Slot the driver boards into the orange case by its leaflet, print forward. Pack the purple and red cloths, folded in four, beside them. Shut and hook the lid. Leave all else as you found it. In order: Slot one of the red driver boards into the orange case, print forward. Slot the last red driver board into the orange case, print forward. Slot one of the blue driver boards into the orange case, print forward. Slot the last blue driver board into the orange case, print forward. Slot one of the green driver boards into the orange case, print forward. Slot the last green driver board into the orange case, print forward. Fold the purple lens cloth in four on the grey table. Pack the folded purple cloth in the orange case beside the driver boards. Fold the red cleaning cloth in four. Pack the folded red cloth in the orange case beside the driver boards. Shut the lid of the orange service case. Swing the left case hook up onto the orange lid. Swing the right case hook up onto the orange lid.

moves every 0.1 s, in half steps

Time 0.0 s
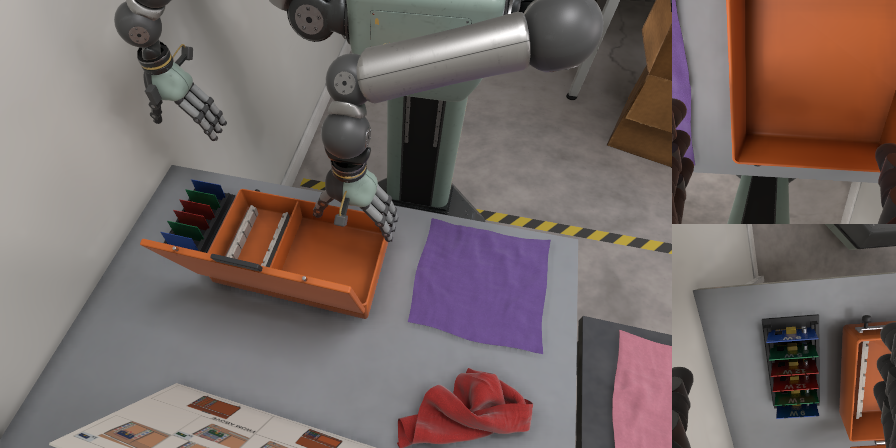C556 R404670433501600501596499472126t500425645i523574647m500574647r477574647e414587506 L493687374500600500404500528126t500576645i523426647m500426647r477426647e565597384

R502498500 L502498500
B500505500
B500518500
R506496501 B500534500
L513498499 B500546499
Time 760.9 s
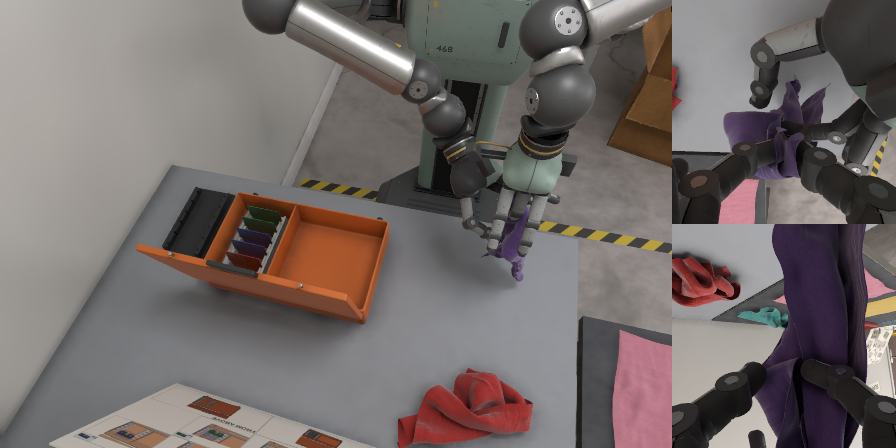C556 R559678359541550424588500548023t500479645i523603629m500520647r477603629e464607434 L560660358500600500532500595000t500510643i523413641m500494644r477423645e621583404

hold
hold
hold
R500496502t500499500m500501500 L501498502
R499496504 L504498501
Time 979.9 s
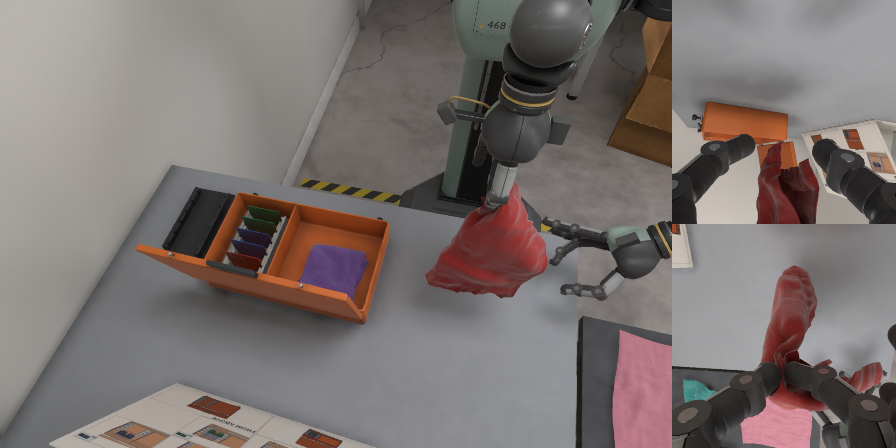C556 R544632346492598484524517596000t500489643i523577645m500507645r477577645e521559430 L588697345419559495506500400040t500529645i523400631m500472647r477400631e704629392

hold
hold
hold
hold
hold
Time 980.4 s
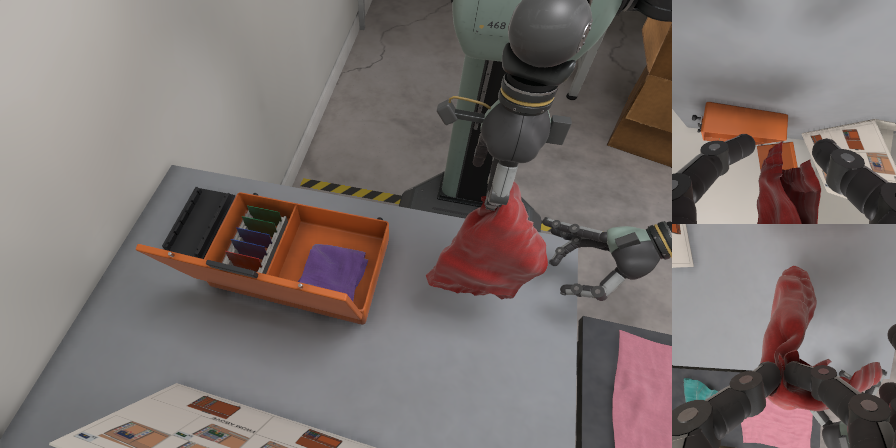C556 R544632346492598484524517596000t500489643i523577645m500507645r477577645e520559430 L588696345419559495506500400040t500529645i523400631m500472647r477400631e704629392

hold
L498498501502498500500t500503500m500497500
L498498501504498501500t500507500m500493500
L500498502506496501500t500510500m500490500
L500496502508494502500t500509500
L498496501510494500500
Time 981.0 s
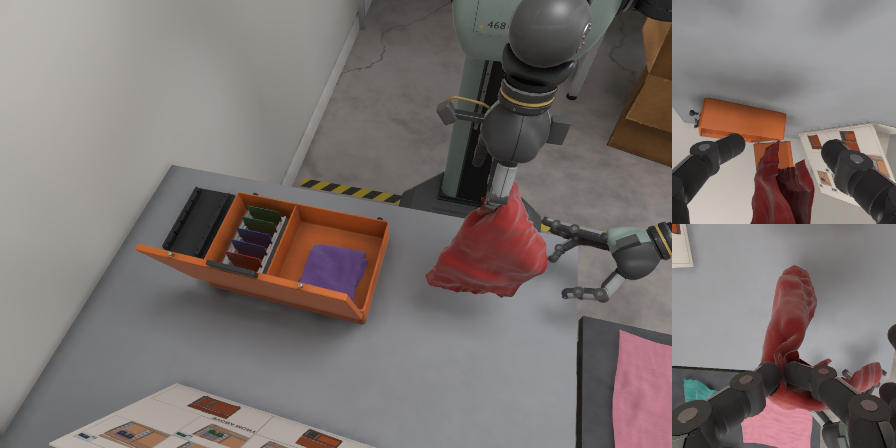C556 R544632346492598484524517596000t500489643i523577645m500507645r477577645e520559430 L588696345419558495509504401056t500537645i523400631m500464647r477400631e704629392

L498496501514492501500
L496496501518490504500
L498496501519488505500m500499500
L498494501524486503500
L498494501526484504500
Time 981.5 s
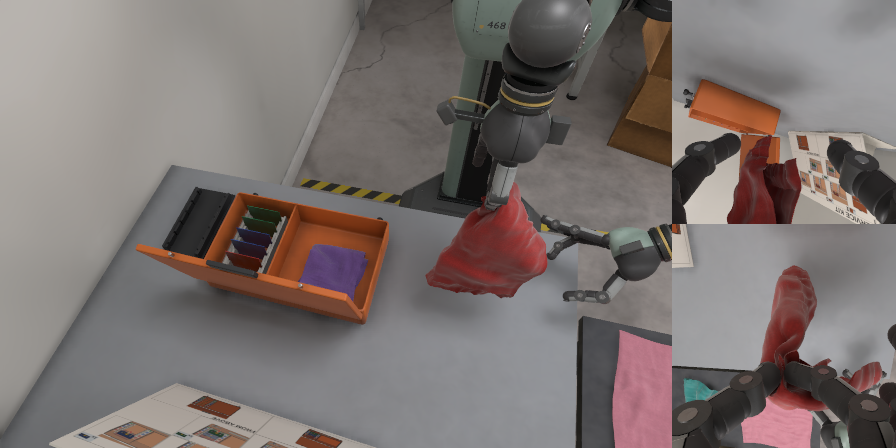C556 R544632346492598484524517596000t500489643i523577645m500507645r477577645e520559430 L588696344417556497518522404061t500540645i523400631m500462647r477400631e704630392

L496494501528482504500
L494494499530482505500
L496496499532482505500e495502495
L496496501534482506500
L494496501532482505500
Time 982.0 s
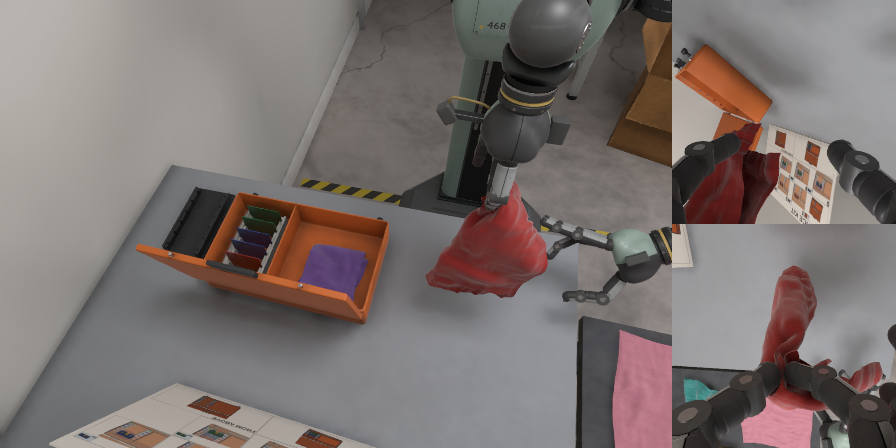C556 R544632346492598485524517596000t500489643i523577645m500507645r477577645e521559430 L587695344415553498532549419061t500540645i523400631m500461647r477400631e704631392

L494496501532480505500
L496496501532480505500
L496496501532480505500
L494496501532482505500
L494498501532482505500
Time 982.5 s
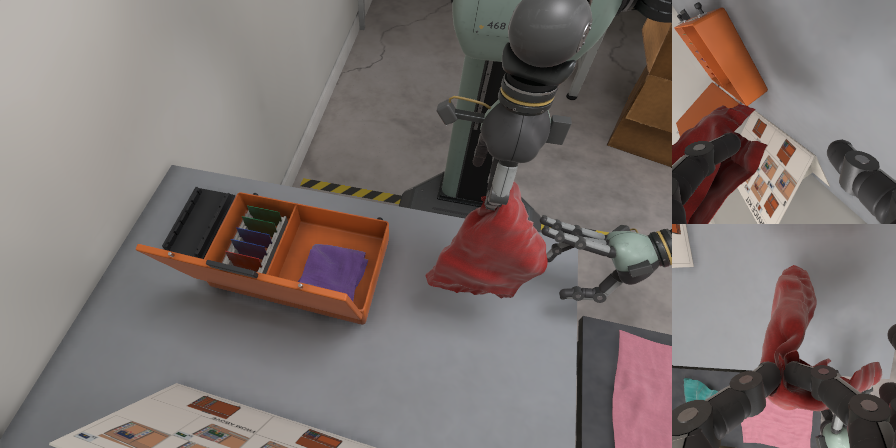C556 R544632346492598484524517596000t500489643i523577645m500507645r477577645e521559430 L585694343413548498541572444061t500540645i523400631m500461647r477400631e704633393

L494498501534484506500
L494500501536486506500
L492500498536486506500
L492498498534486506500
L494498501536486506500
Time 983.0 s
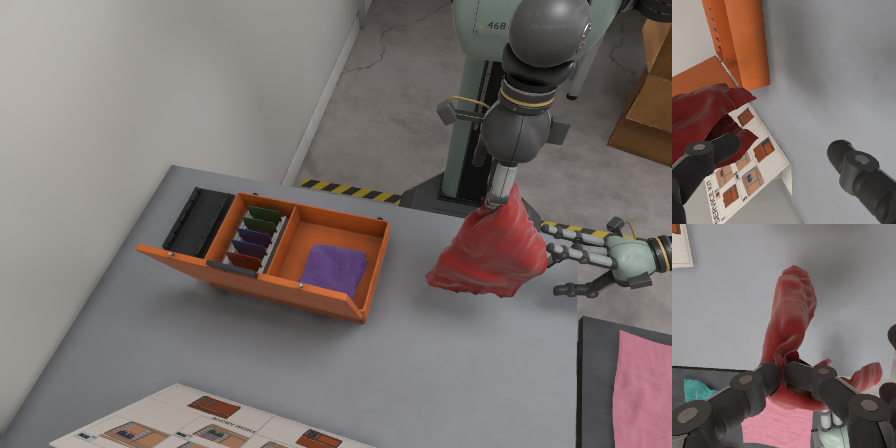C556 R544632346492598484524517596000t500489643i523577645m500507645r477577645e521559430 L584694342410543500542588477061t500540645i523400631m500461647r477400631e703636392

L494498501536488506500e490506491
L491500502534488504500
L492498500532488505500
L496498501520492503500
hold
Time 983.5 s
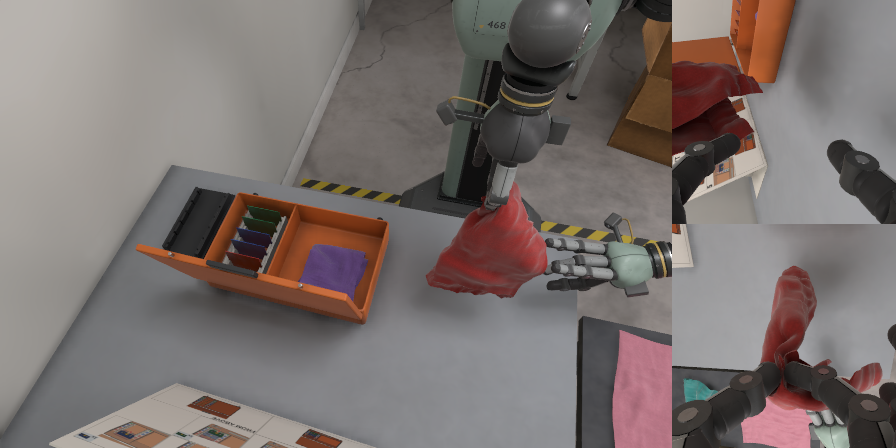C556 R544632346492598484524517596000t500489643i523577645m500507645r477577645e520559430 L582694342408539502539592508061t500540645i523400631m500461647r477400631e702638391

hold
hold
L495498503514494503500
L492500500530488505500
L490500500536488506500
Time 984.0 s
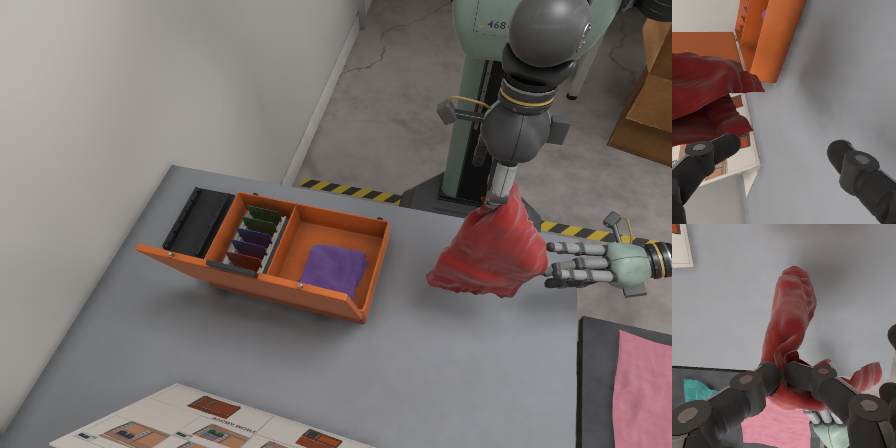C556 R544632346492598484524517596000t500489643i523577645m500507645r477577645e520559430 L581694342407537502536591520061t500540645i523400631m500461647r477400631e701640391

L492498500536488506500
L492498500536486504500
L491500502534486504500
L489498502534488504500
L489498502536492504500
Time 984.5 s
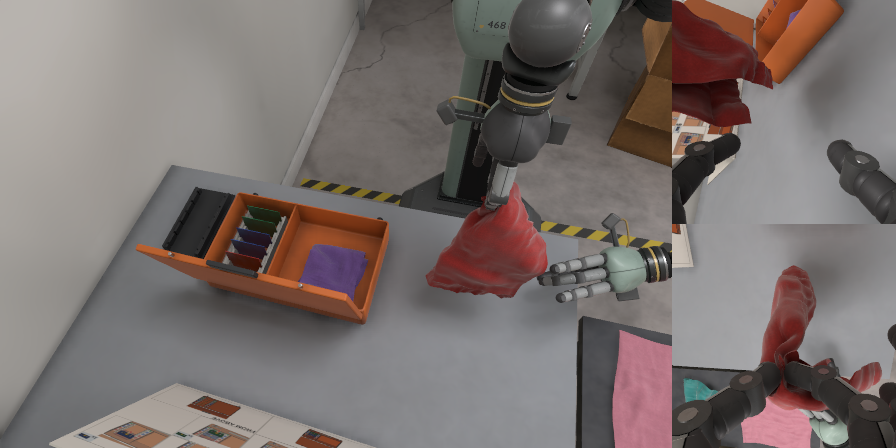C556 R544632346492598484524517596000t500489643i523577645m500507645r477577645e520559430 L579694341405531502528581552061t500540645i523400631m500461647r477400631e700643392

L489498502536492502500
L490500500538492503500
L490500500538492503500e488508491
L489500502536494502500
L490498500536492502500
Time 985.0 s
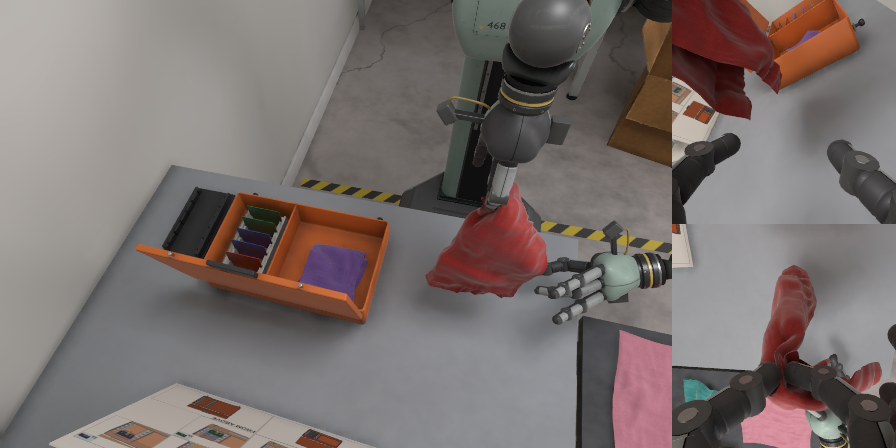C556 R544632346492598485524517596000t500489643i523577645m500507645r477577645e521559430 L577694341404526506521558579061t500540645i523400631m500461647r477400631e698646390

L489500502536492502500
L489500502536494502500
L487500501536494502500
L487500501534492502500
L489500502531492501500
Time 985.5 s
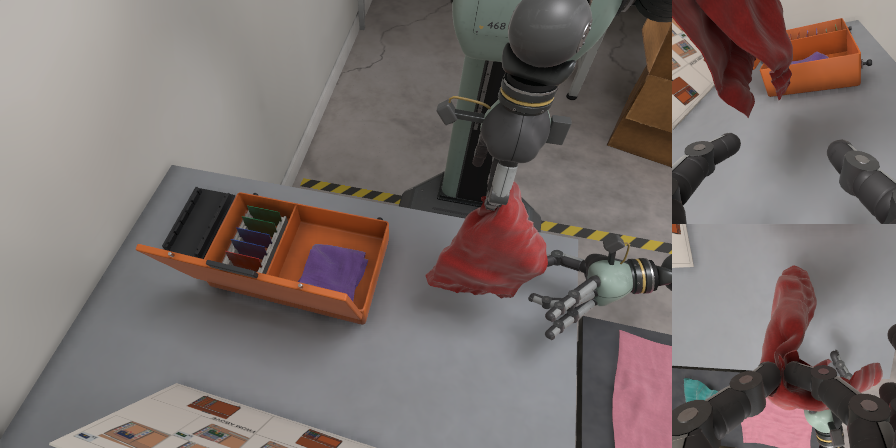C556 R544632346492598484524517596000t500489643i523577645m500507645r477577645e521559430 L574695341403522508513528595061t500540645i523400631m500461647r477400631e695651390

L491498502526494502500
L491498502524496502500
L493500503520496501500
L493498503516496502500
L495498503514496501500
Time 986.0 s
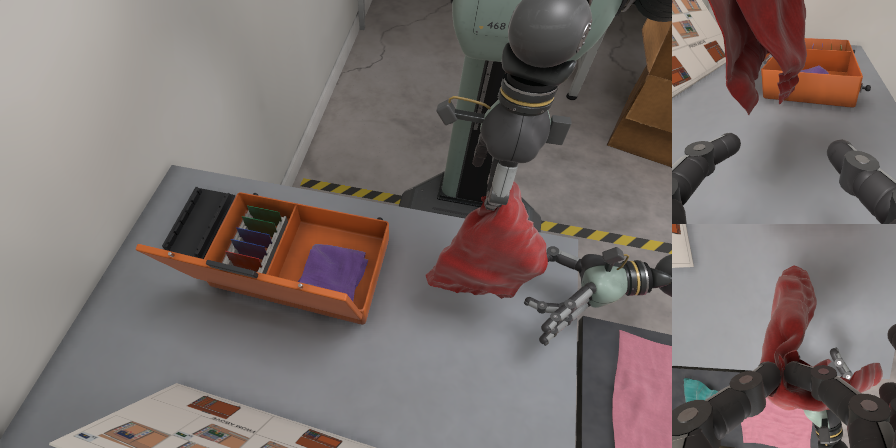C556 R544632346492598484524517596000t500489643i523577645m500507645r477577645e521559430 L572695340402518507509507599061t500540645i523400631m500461647r477400631e694654390

L495498503512498501500
hold
L498498501504500501500
hold
hold
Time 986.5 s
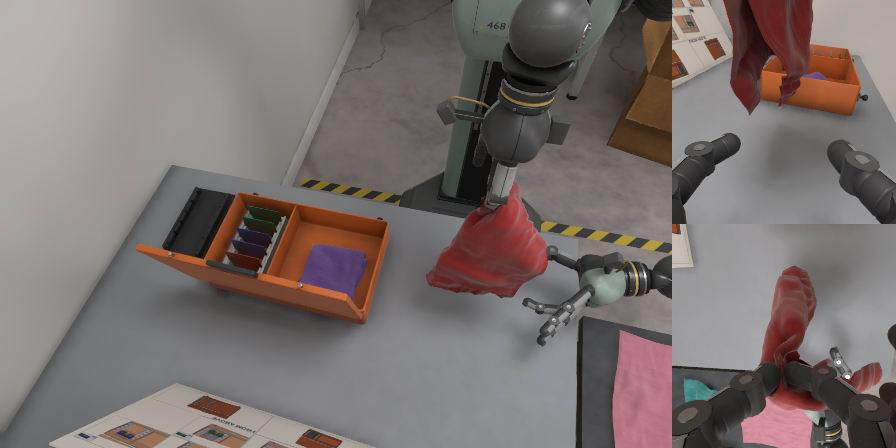C556 R544632346492598484524517596000t500489643i523577645m500507645r477577645e521559430 L571695340402517508508500600061t500540645i523400631m500461647r477400631e694655390

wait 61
R497498503500502500500 Lt500498500i500498498m500502500r500498498
R498498501500504500500 L499498504500498498500t500495500m500505500
R500498502499506498500 L499498504500496498500
R500498502499510498500 L501498504500496498500t500495500m500505500
R498498501499514498500 L503496507500494498500t500499500m500501500
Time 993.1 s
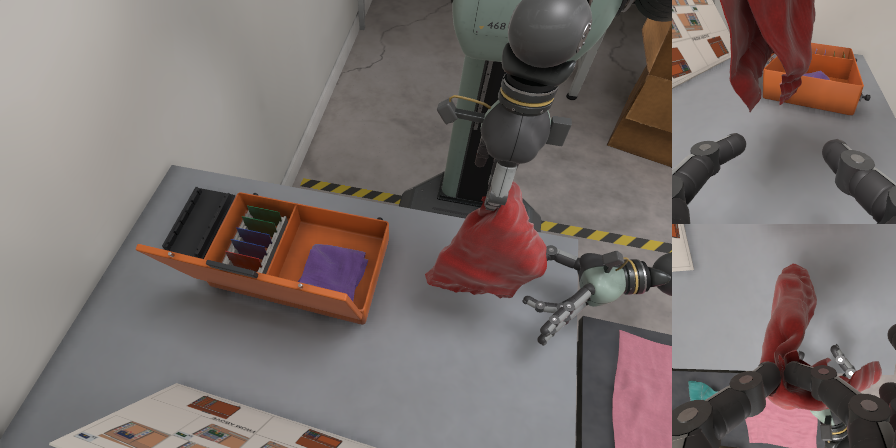C556 R544632346492598484529517594000t500489643i523577645m500507645r477577645e521560430 L572695341402518506506499600053t500536645i523400632m500466647r477400632e695655391

R498500500499518496500 L504496507499492498500t500496500i500498498m500507499r500498498
R499500498499522494500 L504496507499492498500t500499500i500497497m500502500r500497497
R497498495497526493500 L504496509500490498500t500498500m500503500
R497498495497528493500 L504496509501488496500t500498500m500499500r500497498
R497498497497532493500 L504496509501488496500
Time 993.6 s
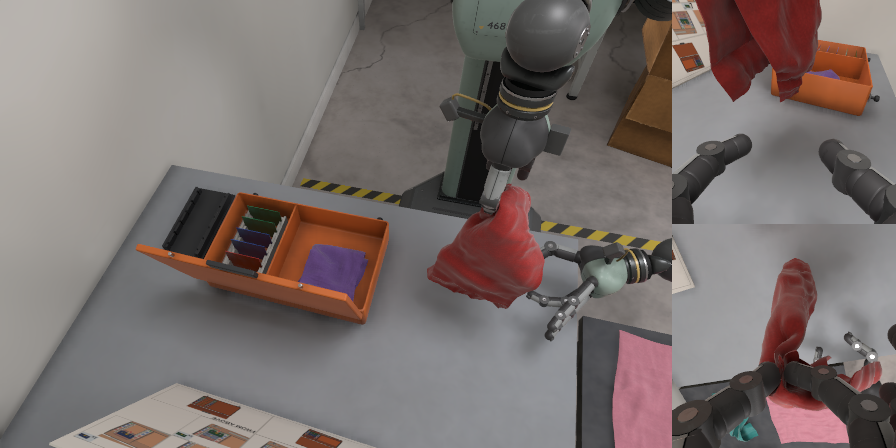C556 R543632344494599485549516585000t500489643i523577645m500507645r477577645e520562427 L573695342402521497497499600047t500534645i523401632m500469647r477401632e699654394

R499498496496536491500 L504496511501486496500t500499500r500496496e514490509
R497498495496536491500 L504496511501486496500r500498498
R495498495496536491500 L504494511501486496500
R497498495496536491500e504506491 L504496511501486494500
R499498496498536491500e509502498 L504496511499486494500
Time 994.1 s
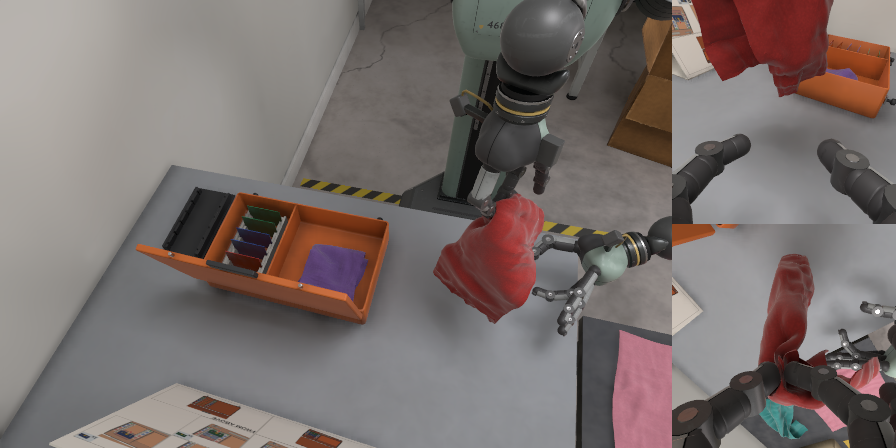C556 R543632342496599484576514563000t500489643i523577645m500507645r477577645e518564425 L574694344404525485484498599047t500533645i523401632m500469647r477398629e703652398

R499496496496538491500 L504494511499486496500
R499498496496538491500 L504494511501484496500
R497500495496536491500 L500494510501484496500
R497498495496536491500e506502493 L500496510501486496500
R499498496498538491500 L502494511501486496500
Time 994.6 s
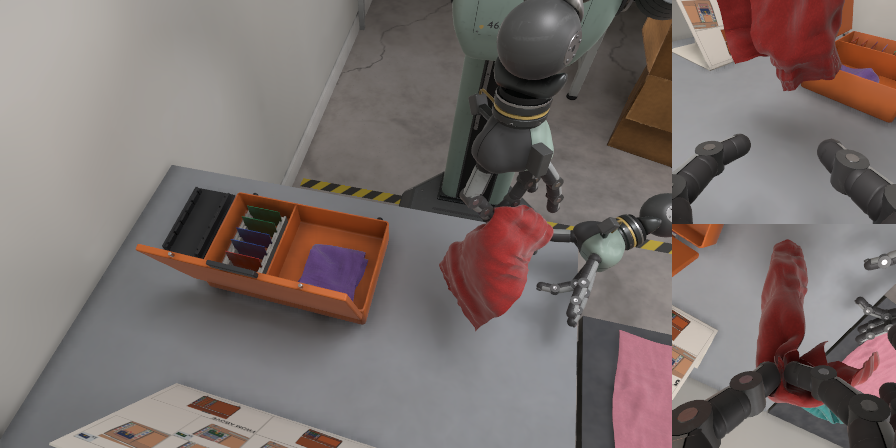C556 R543632340498598482594508533000t500489643i523577645m500507645r477577645e518565425 L575693346408528472470499595047t500533645i523401632m500469647r477398629e706651400

R500498498498536491500 L502494511501486494500
R499498496496536491500 L500494510501486494500
R497498495496538491500e502500499 L498494510501486496500
R497500495496538491500 L500494510499484496500
R499498498496536491500 L502494511499484496500
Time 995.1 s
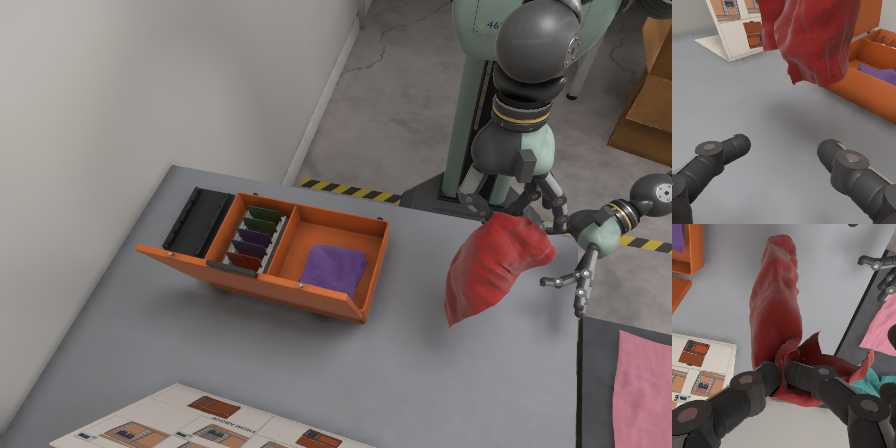C556 R543632338499598480600501498000t500489643i523577645m500507645r477577645e517566424 L576692348415533460457499590047t500533645i523401632m500469647r477398629e707650402

R499498498498534491500 L500496510501486496500
R498498500499522494500 L499496506500492498500
hold
hold
hold
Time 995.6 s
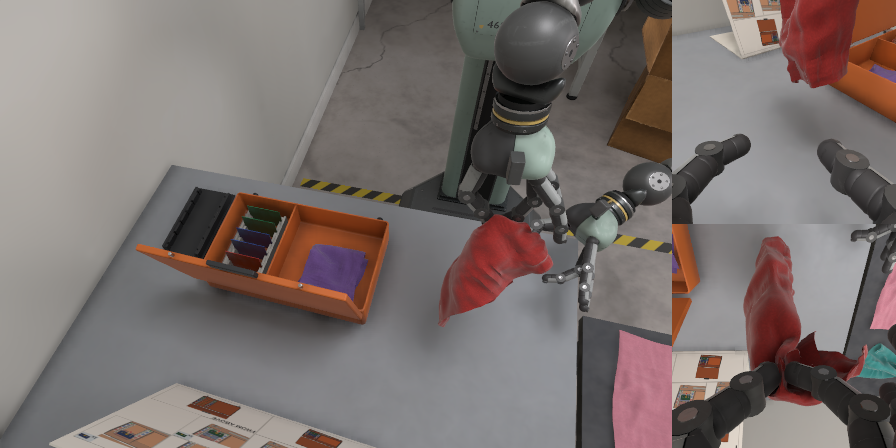C556 R543632337500598479598496481000t500489643i523577645m500507645r477577645e516567423 L576692349418534454451500587047t500533645i523401632m500469647r477398629e707651402

R499498504500502500500 L499498504500498500500
R498498500499516498500e509500498 L497498505500494500500
R499498498497530493500e510498500 L496496507500488500500
R499498498498536489500 L496494509500484500500
R499498498498536489500 L493494511500484500500
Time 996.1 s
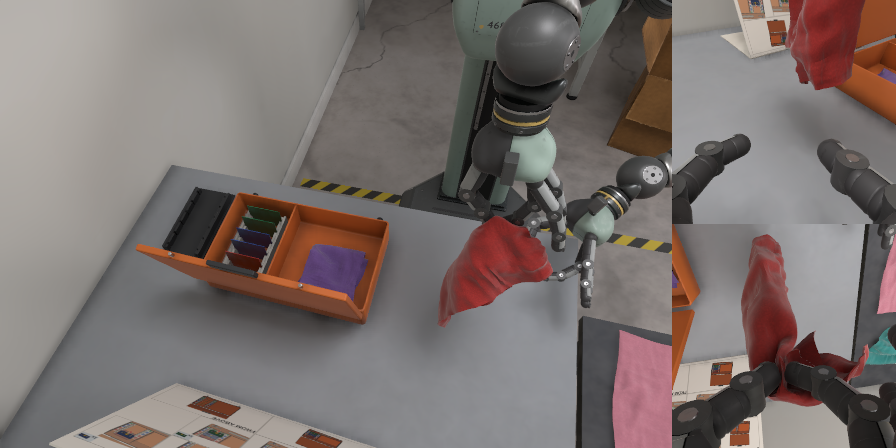C556 R543632336500598478593492464000t500489643i523577645m500507645r477577645e517567423 L576691349422534448445500583047t500533645i523401632m500469647r477398629e707653402

R499498498498538489500e506508491 L491494510498484500500
R499500498500536490500e509502496 L491496512500486500500
R499500498498536489500 L491494512500486500500
R499498498498538491500 L489492512500484500500
R499500498498538491500e508508492 L485494513500484500500
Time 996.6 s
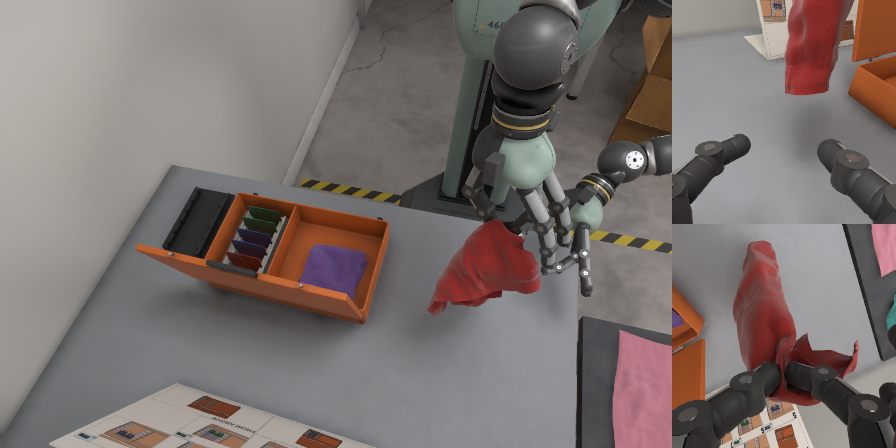C556 R543632334501597477574484434000t500489643i523577645m500507645r477577645e517568422 L574690352430534438433500575047t500533645i523401632m500469647r477398629e703659401

R499498496498536489500e509502498 L485494513498484500500
R499498498498536489500 L485494513498484500500
R498498500498538489500 L485494513500484500500
R499498498498538489500e504508491 L483492512500484500500e452548495
R499498498500536492500e509500496 L483494510498484500500e443554497
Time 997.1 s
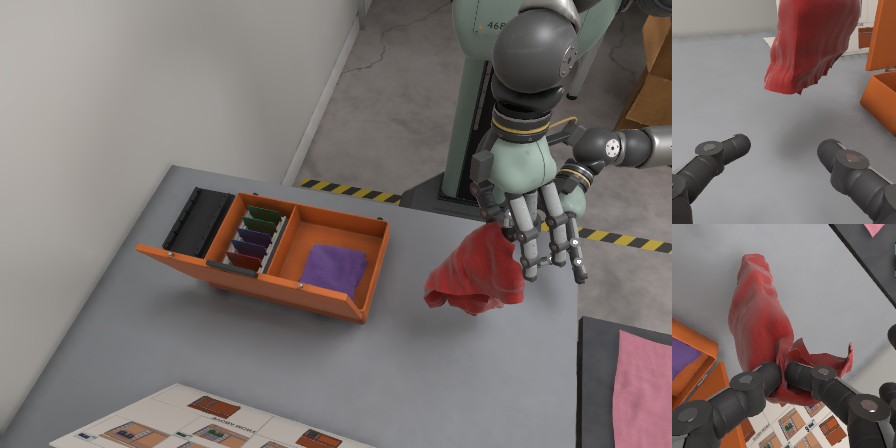C556 R544632332502597476545478413000t500489643i523577645m500507645r477577645e517569421 L570689354440534428423500564047t500533645i523401632m500469647r477398629e693671400

R500498498500536492500 L481492510498484500500
R500498498498534491500 L483496512500484500500
R498500500498530491500 L485496511500486500500
R498500501500526492500e504502499 L486496509500488500500
R498498500499522494500 L488496507498490500500
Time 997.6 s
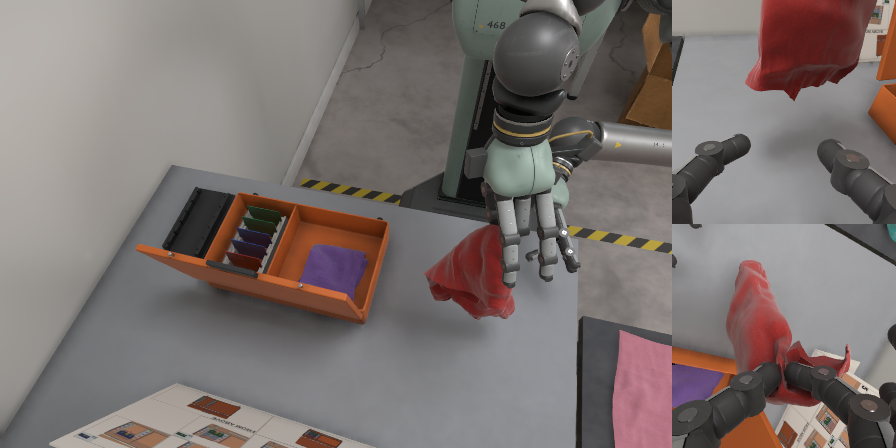C556 R544632331502597475515475404000t500489643i523577645m500507645r477577645e518570420 L566688356449535422416500555047t500533645i523401632m500469647r477398629e675686402

R501496502499518496500 L490496508498490500500e437546522
R501498502499516496500 L492496506500492500500e449540527
R500500502499512496500 L493498504500494500500e459532525
R498500501499508498500 L497498503498494500500e472524522
L497498503e481518520
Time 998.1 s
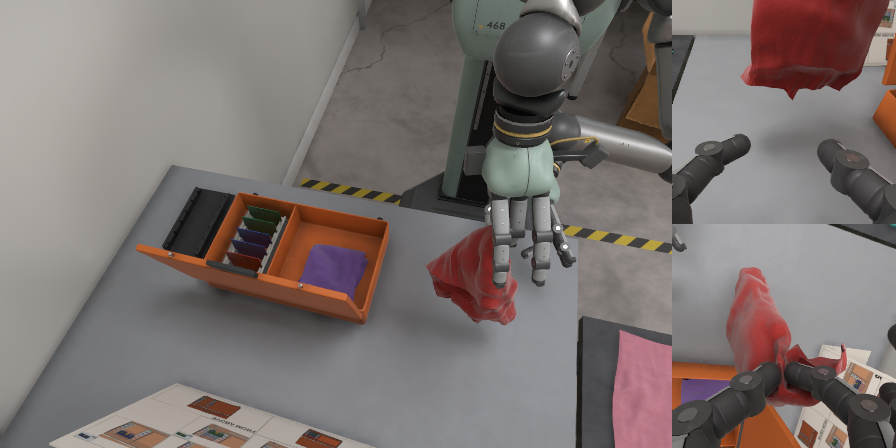C556 R544632331502597475502475403000t500489643i523577645m500507645r477577645e518570420 L564688357454534418413500549047t500533645i523401632m500469647r477398629e663696408

R499498504500502500500 Le493508511
hold
hold
R500498502
hold
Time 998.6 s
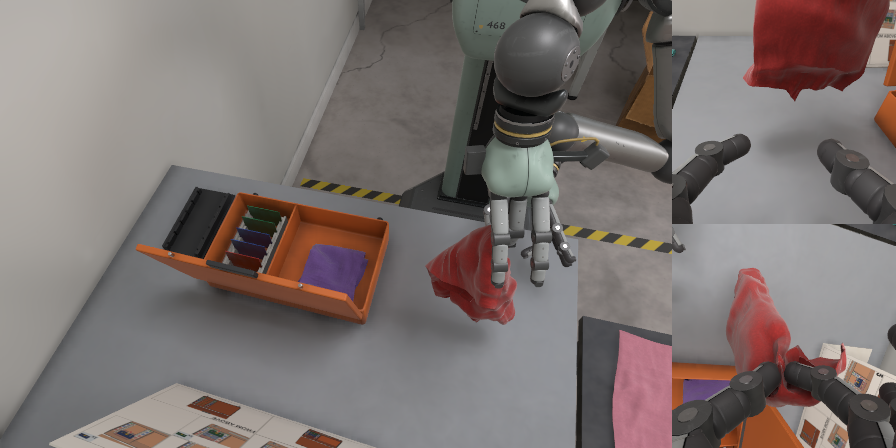C556 R544632331501597475501475403000t500489643i523577645m500507645r477577645e518570420 L564688357454534418413500549047t500533645i523401632m500469647r477398629e662697410

hold
hold
hold
hold
hold
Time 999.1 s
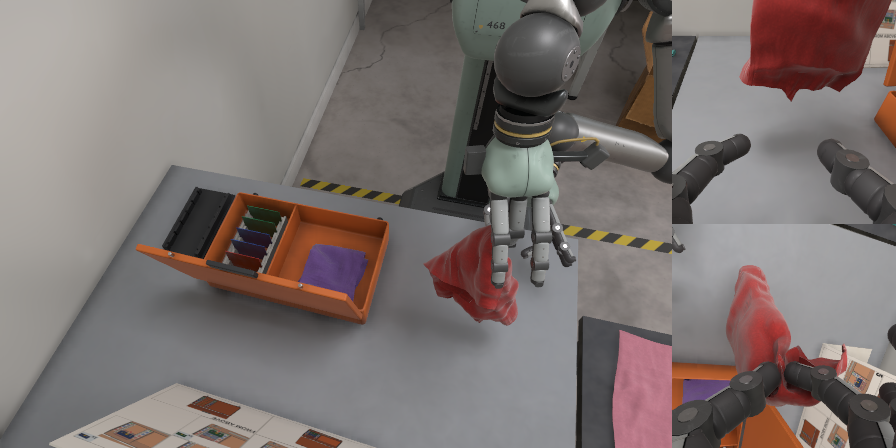C556 R544632330501597475501475403000t500489643i523577645m500507645r477577645e518570420 L564688357454534418413500549047t500533645i523401632m500469647r477398629e662697410

hold
hold
hold
L502498500500502500500t500502500m500498500e512496501
L504496499500504500500t500503500m500497500e529492500
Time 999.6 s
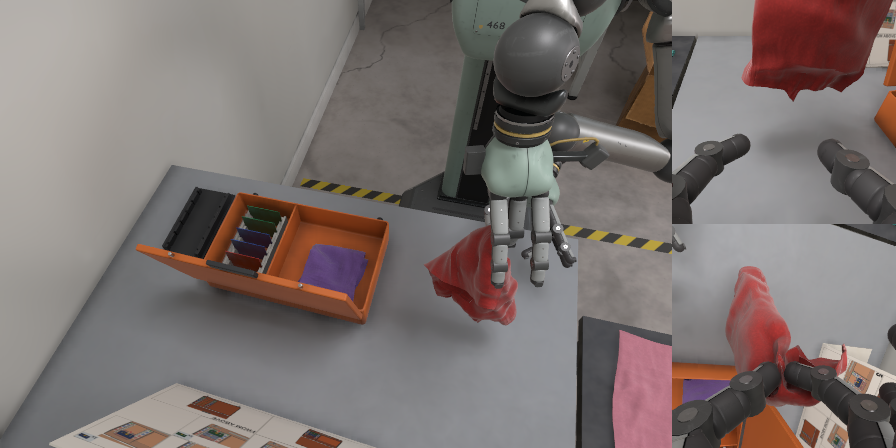C556 R544632331501597475501475403000t500489643i523577645m500507645r477577645e518570420 L564688357453534418413500550048t500534645i523401632m500468647r477398629e663697410

L510494494500506502500e553480494
L512494491498510501500e577462487
L515494487498514501500e602438475
L518494484498518501500
L519496482498520501500
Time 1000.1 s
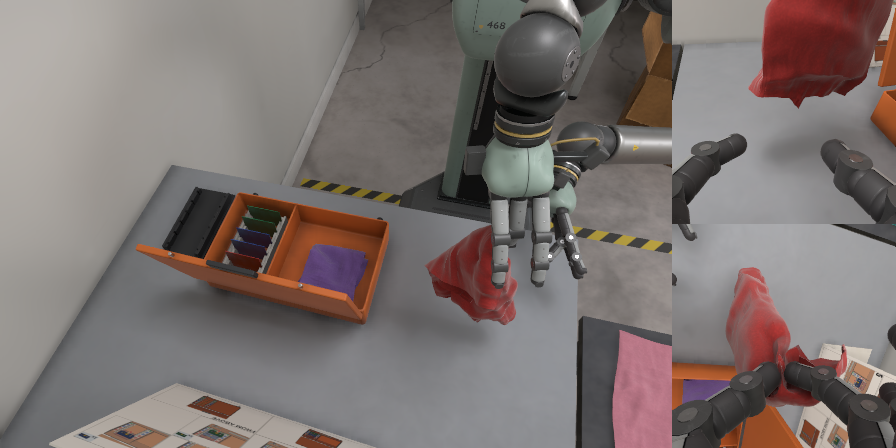C556 R544632330501597475501475403000t500489643i523577645m500507645r477577645e518570420 L568686352444532423419500559052t500536645i523401632m500466647r477398629e683685406

L515498481498520501500
L511498480498520501500
L507498477500520502500
L503498476500520502500
L502498476500520502500
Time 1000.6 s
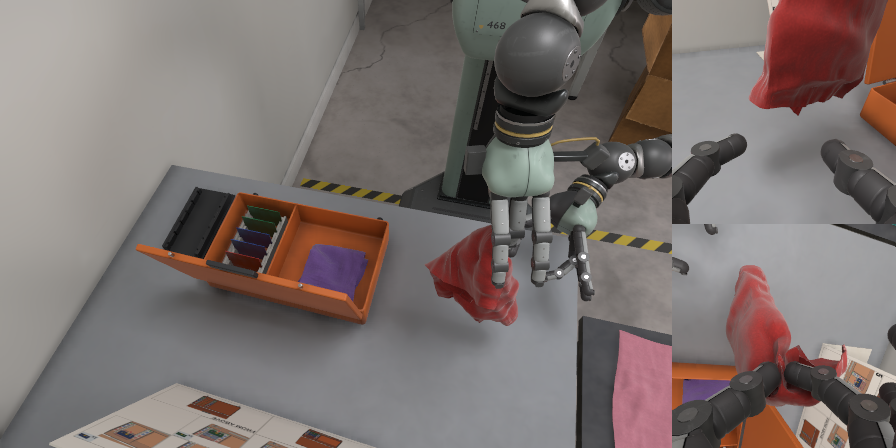C556 R544632330501597475501475403000t500489643i523577645m500507645r477577645e518570420 L571686346431530434431500572052t500536645i523401632m500466647r477398629e698668403

L497498477498518501500
L496496474498518501500
L492498473500518502500
L491496469499518504500
L491496467497518503500
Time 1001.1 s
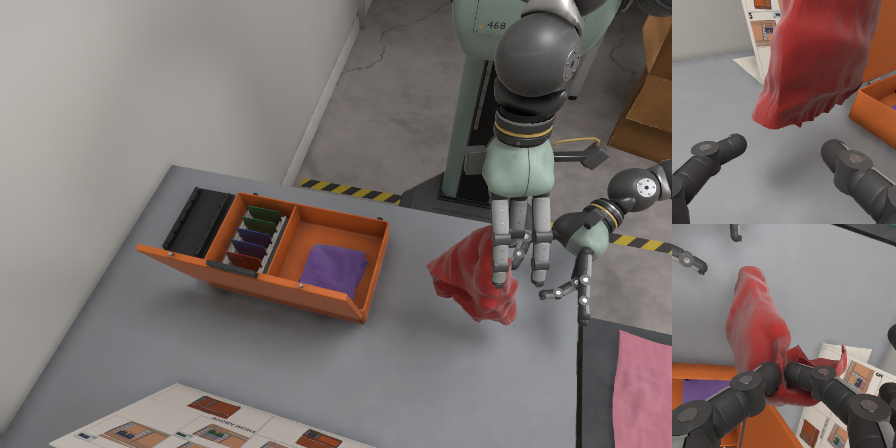C556 R544632330501597475501475403000t500489643i523577645m500507645r477577645e518570420 L569686338420527446444499583052t500536645i523401632m500466647r477398629e700662400

L489498469498516501500
L480502471498510501500
L472504477
L467508484
L468508488
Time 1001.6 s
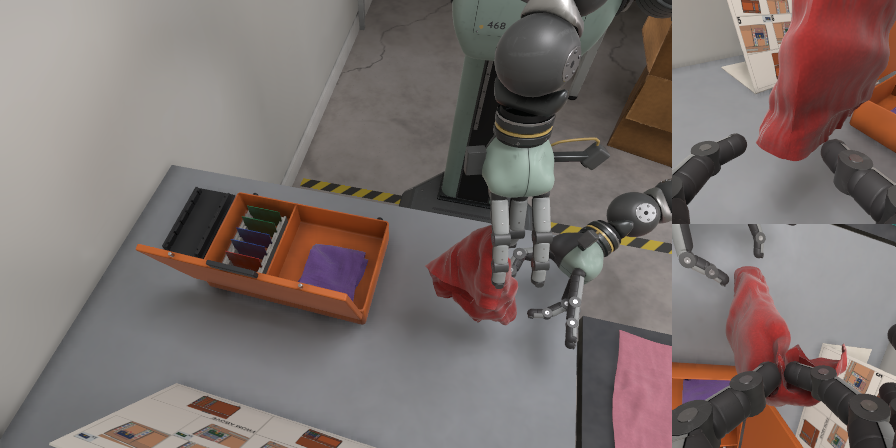C556 R544632330501597475501475403000t500489643i523577645m500507645r477577645e518570420 L563687331417526451449500586052t500536645i523401632m500466647r477398629e694664396

L475506494
L484502498
hold
hold
L500498502
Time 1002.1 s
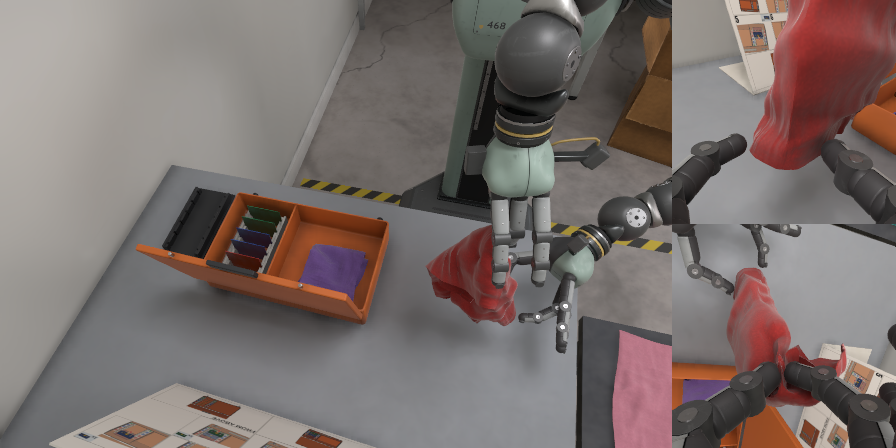C556 R544632330501597475501475403000t500489643i523577645m500507645r477577645e518570420 L560688330417526450449500586052t500536645i523401632m500466647r477398629e691666395

hold
hold
hold
L498494501
L496492501t500498500m500502500
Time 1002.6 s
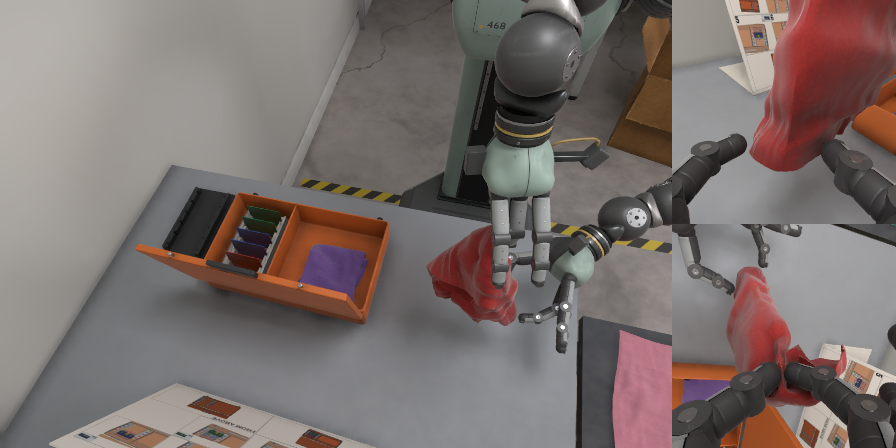C556 R544632330501597475501475403000t500489643i523577645m500507645r477577645e518570420 L560688329417526450449500586052t500536645i523401632m500466647r477398629e691666394

L496492501t500497500i500497497m500504500
L496494501t500492499i500499499m500512498r500504503
Lt500499500i500496497m500502500r500499500
Li500497498m500498500r500499499
L498498501t500499500i500496496m500498501
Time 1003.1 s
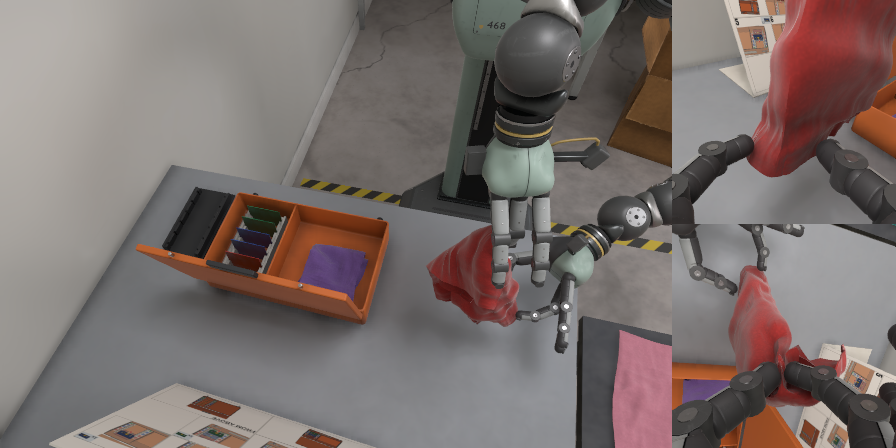C556 R544632330501597475501475403000t500489643i523577645m500507645r477577645e518570420 L559687329417526450449500586045t500532645i523399631m500470646r477398630e690666394

Lt500499500m500501500e497492493
Lt500494499i500499499m500509498r500502502
Lt500490498i500501501m500517496r500505504
Lt500488497i500504503m500518495r500506505
L498498501t500484496i500506504m500521493r500506505
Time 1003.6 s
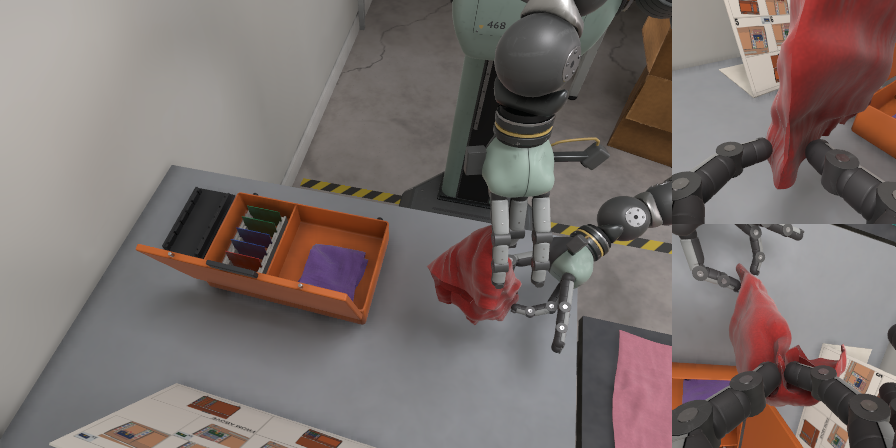C556 R544632330501597475501475403000t500489643i523577645m500507645r477577645e518570420 L559687329417526450449500586018t500523643i523404635m500487642r477402633e690665393

Lt500489498i500507505m500511497r500506505
L496498501i500507505m500505500r500507505
Lt500498501i500507504m500498503r500507505
Li500503502m500496503r500503502
L498500501t500503502i500495496m500493503r500496497
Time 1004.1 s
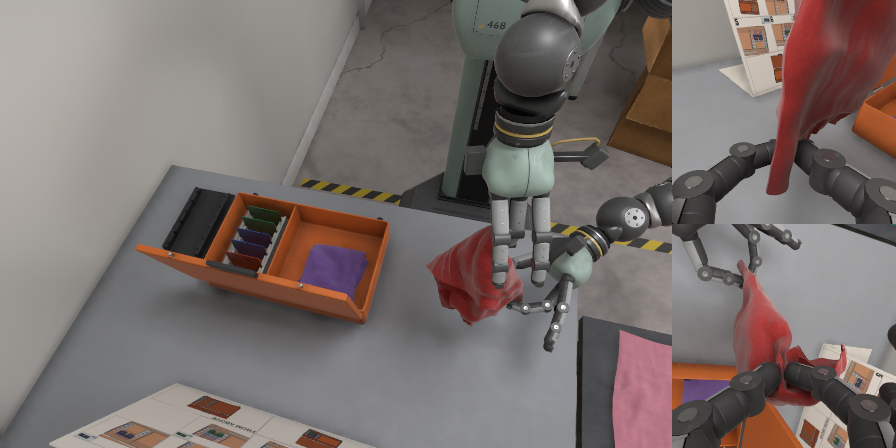C556 R544632330501597475501475403000t500489643i523577645m500507645r477577645e518570420 L559687329417526450449500586005t500515642i523412640m500492643r477410639e690665393

Lt500504503i500485489m500491504r500487490
Lt500502502i500487490m500498502r500489492
Lt500498500i500497497m500506499r500498498
Lt500496498i500506505m500509497r500505504
Lt500490496i500506505m500515494r500506505
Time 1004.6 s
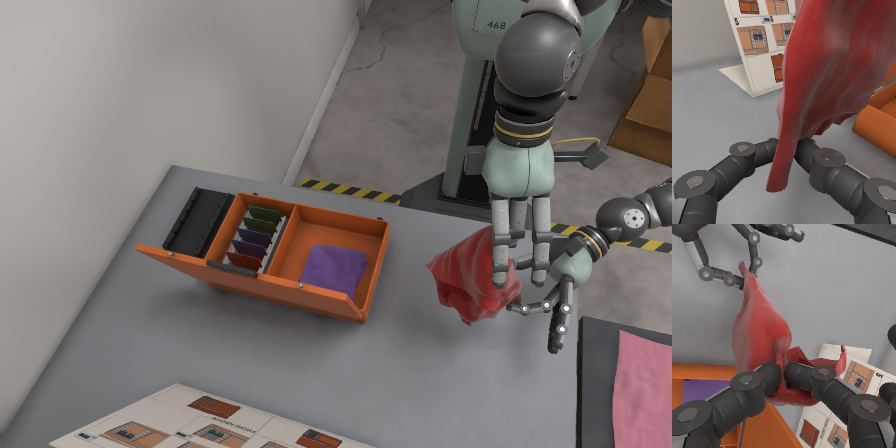C556 R544632330501597475501475403000t500489643i523577645m500507645r477577645e518570420 L559687329417526450449500586004t500515643i523404634m500494643r477406636e689665393

Lt500484493i500506505m500521489r500503502
Lt500484493i500507505m500521488r500502502
Lt500484493i500507504r500503502
Li500506504m500521488r500504503
Li500505503r500503502
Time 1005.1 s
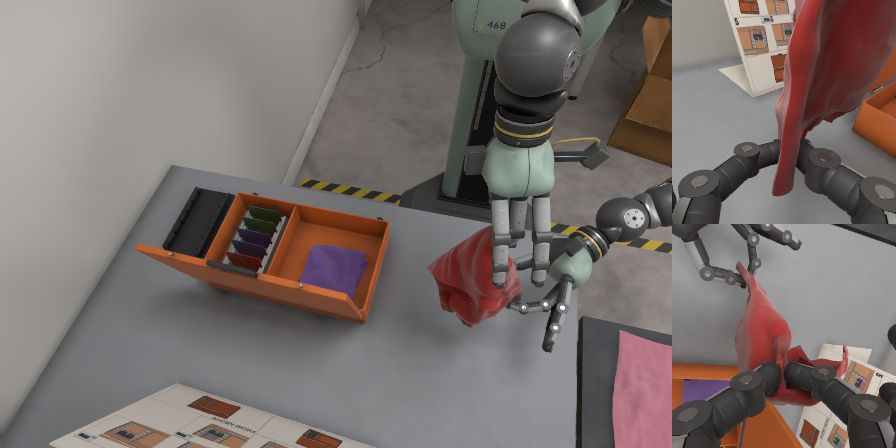C556 R544632330501597475501475403000t500489643i523577645m500507645r477577645e518570420 L559687329417526450449500586000t500512643i523413641m500495643r477411640e689665393

Li500506503
Li500504502m500522488
Li500503502
Li500503501
Lt500484493
Li500501500
Li500502501
Lt500483492m500523487
hold
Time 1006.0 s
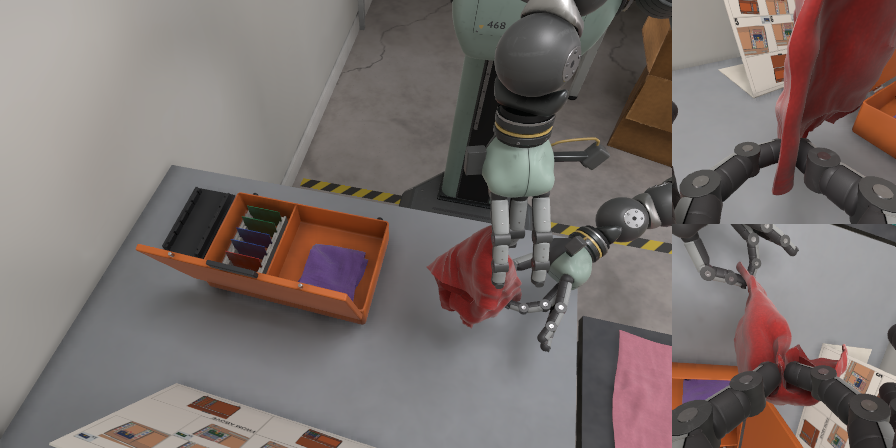C556 R544632330501597475501475403000t500489643i523577645m500507645r477577645e518570420 L559687329417526450449500586000t500512643i523422645m500496643r477413641e689665393

hold
R497500503 L500498502500502498500
R495502503 L501498502
R493504504502502500500 L508498502501502496500
R493506504 L512498503503504495500
R491510504504502501500 L516496502504508493500
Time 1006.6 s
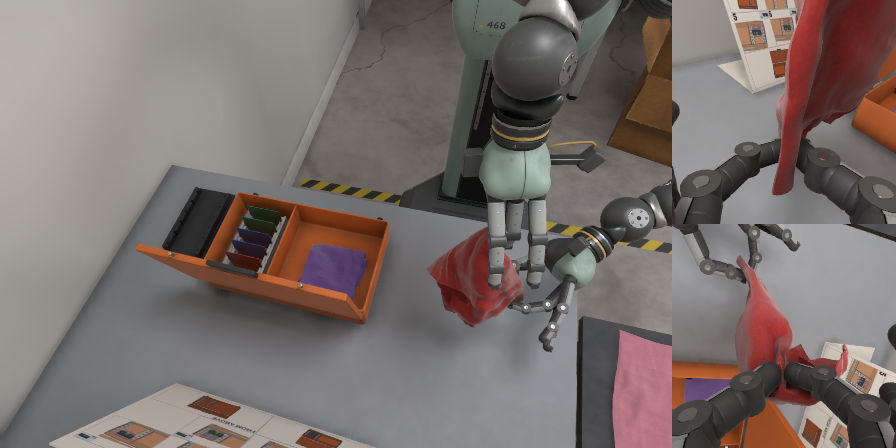C556 R543633330501597476500476403000t500489643i523577645m500507645r477577645e518571420 L560687329417528452450500587000t500512643i523422645m500496643r477413641e691663393

R487514503504504501500 L518498502504508491500
R483518502504504501500 L520498501505510489500
R481520504504504501500e508510492 L525496500505512487500
R481522504505504497500e497510493 L529496500507512487500
R483524504503504495500 L530494503508512485500
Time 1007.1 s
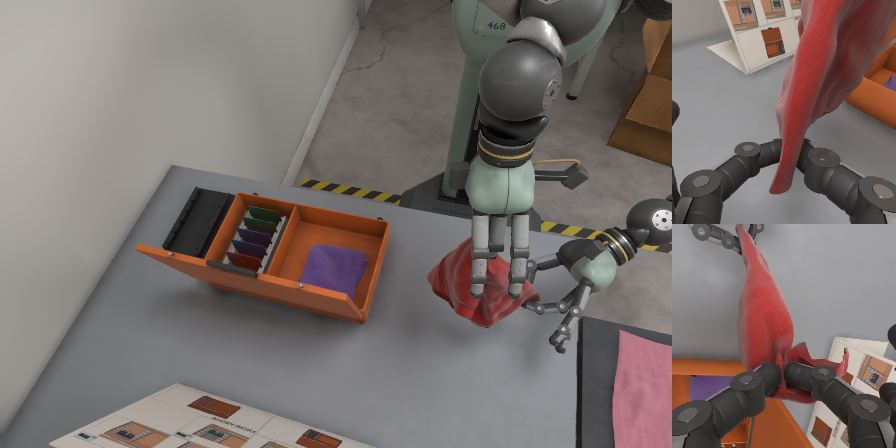C556 R539638330500598480497480402000t500489643i523577645m500507645r477577645e518573418 L567687328416539462459500591000t500512643i523422645m500496643r477413641e694656391

R478526505502504492500 L528492504506514485500
R478526505502504492500 L525490506506514485500
R480528506502504492500 L526486504506514483500
R484528507502504492500 L524486503504514482500
R484526507501504494500 L521486505504514484500
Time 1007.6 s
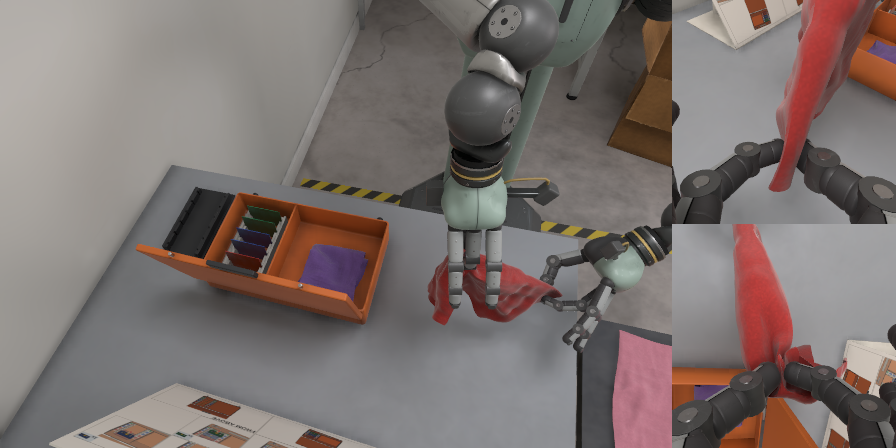C556 R534646331506598482491482402000t500489643i523577645m500507645r477577645e509577417 L574685329419553475471500596000t500512643i523422645m500496643r477413641e696648389

R486528509501504494500 L519484506504514484500
R486528509499504494500 L519484505504514484500
R486528507499504496500 L517484506504514482500
R486528507501504496500 L518482504502512482500
R488528507501504494500 L516480504502514484500
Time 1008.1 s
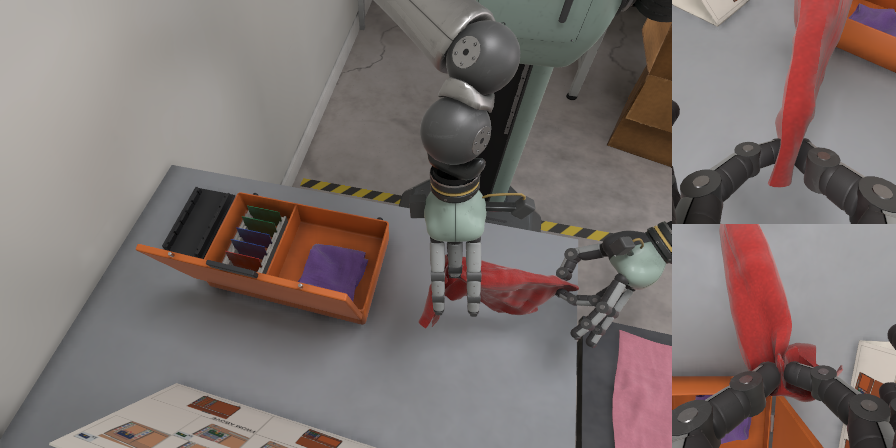C556 R531654332510598482487484402000t500489643i523577645m500507645r477577645e501581417 L580681330425565487483501598000t500512643i523422645m500496643r477413641e693641385

R488528507501504496500 L513482505502514484500
R488528507501504496500 L509482506502514484500
R489530510501504496500 L506482508502514484500
R488528509499504496500 L504480507500514484500
R489530510 L503480507500514484500
